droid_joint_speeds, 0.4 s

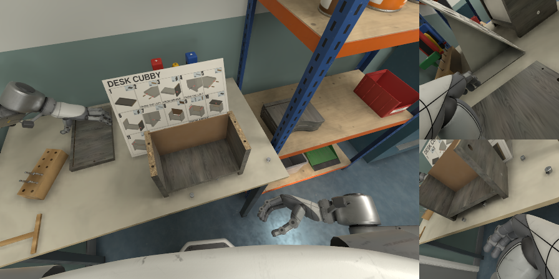R joints 6 82 -82 127 11 12 108, 224 -193 863, -45 84 -30, 84 29 -45, 46, tips 14 20 134, 25 82 135, 6 82 135, -12 83 131. L joints 53 60 -87 44 -30 62 71, 642 447 841, -1 1 -100, -24 97 2, 104, tips 6 39 115, 24 -142 112, 6 -143 112, -11 -143 108. Torso joints 795. Base. Head -5 56. Camera 125 -6 1482, 56 -5 -83, -9 -100 0

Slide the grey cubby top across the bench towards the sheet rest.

[0.00, 0.00, 0.00, 0.00, 0.00, 0.00, 0.00, 0.56, 0.000, 0.000, 0.000, 0.000, 0.000, 0.000, 0.000, 0.000, 0.000, 0.000, 0.000, 0.000, -0.07, -0.14, 0.00, -0.21, 0.05, 0.03, -0.11, 0.00, 0.000, 0.000, 0.000, 0.000, 0.000, 0.000, 0.000, 0.000, 0.000, 0.000, 0.000, 0.000, 0.000, 0.000, 0.000, 0.000, 0.00, 0.00]
